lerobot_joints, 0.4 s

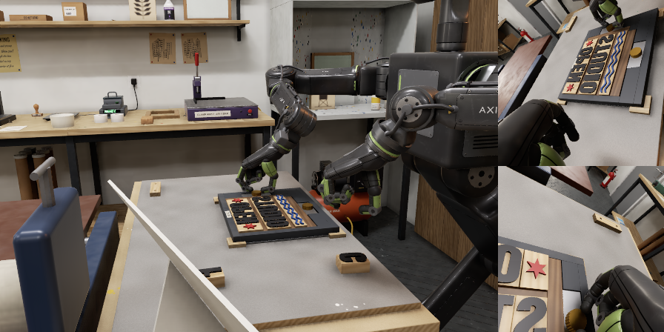R joints 90 31 -105 119 49 -95 120, 451 -122 31, 2 0 -100, 87 -49 2, 9, tips 13 30 107, 18 63 107, 6 45 62, -10 43 56, -22 41 51. L joints 119 84 -120 134 88 -50 5, 358 240 106, 0 0 -100, -71 71 0, 21, tips 16 -22 107, 17 -71 108, 6 -44 74, -10 -40 66, -21 -39 59. Torso joints 384. Base. Camera 657 906 386, -17 -95 -26, -98 18 -2
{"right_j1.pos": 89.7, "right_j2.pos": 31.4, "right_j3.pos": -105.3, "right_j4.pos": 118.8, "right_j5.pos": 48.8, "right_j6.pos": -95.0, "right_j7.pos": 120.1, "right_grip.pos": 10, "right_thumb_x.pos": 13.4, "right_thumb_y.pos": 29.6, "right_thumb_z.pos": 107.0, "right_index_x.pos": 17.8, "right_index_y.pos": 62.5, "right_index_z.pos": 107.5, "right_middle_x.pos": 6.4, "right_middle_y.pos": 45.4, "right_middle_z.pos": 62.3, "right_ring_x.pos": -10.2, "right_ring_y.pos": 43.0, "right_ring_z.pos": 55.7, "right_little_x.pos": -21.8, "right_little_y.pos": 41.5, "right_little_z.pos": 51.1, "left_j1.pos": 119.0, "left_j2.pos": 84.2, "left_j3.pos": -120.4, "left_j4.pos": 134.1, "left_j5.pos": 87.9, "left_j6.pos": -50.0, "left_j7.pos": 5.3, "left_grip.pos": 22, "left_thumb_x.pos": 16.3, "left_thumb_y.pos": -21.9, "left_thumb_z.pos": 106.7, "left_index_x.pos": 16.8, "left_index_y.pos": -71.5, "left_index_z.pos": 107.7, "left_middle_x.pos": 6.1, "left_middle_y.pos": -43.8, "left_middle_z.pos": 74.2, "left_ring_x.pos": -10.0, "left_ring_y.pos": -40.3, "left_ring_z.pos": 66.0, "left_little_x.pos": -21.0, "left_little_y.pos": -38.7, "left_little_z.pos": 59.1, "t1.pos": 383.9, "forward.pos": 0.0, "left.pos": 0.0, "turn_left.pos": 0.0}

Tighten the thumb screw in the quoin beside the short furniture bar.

{"right_j1.pos": 89.9, "right_j2.pos": 32.3, "right_j3.pos": -105.6, "right_j4.pos": 119.0, "right_j5.pos": 48.0, "right_j6.pos": -91.7, "right_j7.pos": 115.6, "right_grip.pos": 12, "right_thumb_x.pos": 13.4, "right_thumb_y.pos": 27.2, "right_thumb_z.pos": 107.0, "right_index_x.pos": 17.8, "right_index_y.pos": 64.7, "right_index_z.pos": 107.4, "right_middle_x.pos": 6.4, "right_middle_y.pos": 44.5, "right_middle_z.pos": 62.9, "right_ring_x.pos": -10.4, "right_ring_y.pos": 43.3, "right_ring_z.pos": 55.2, "right_little_x.pos": -21.1, "right_little_y.pos": 40.6, "right_little_z.pos": 51.9, "left_j1.pos": 118.9, "left_j2.pos": 84.2, "left_j3.pos": -120.4, "left_j4.pos": 134.1, "left_j5.pos": 87.9, "left_j6.pos": -50.0, "left_j7.pos": 5.2, "left_grip.pos": 22, "left_thumb_x.pos": 16.3, "left_thumb_y.pos": -21.8, "left_thumb_z.pos": 106.7, "left_index_x.pos": 16.8, "left_index_y.pos": -71.5, "left_index_z.pos": 107.6, "left_middle_x.pos": 6.1, "left_middle_y.pos": -44.0, "left_middle_z.pos": 73.5, "left_ring_x.pos": -10.0, "left_ring_y.pos": -40.3, "left_ring_z.pos": 65.3, "left_little_x.pos": -20.7, "left_little_y.pos": -38.8, "left_little_z.pos": 59.1, "t1.pos": 383.9, "forward.pos": 0.0, "left.pos": -0.1, "turn_left.pos": 0.0}
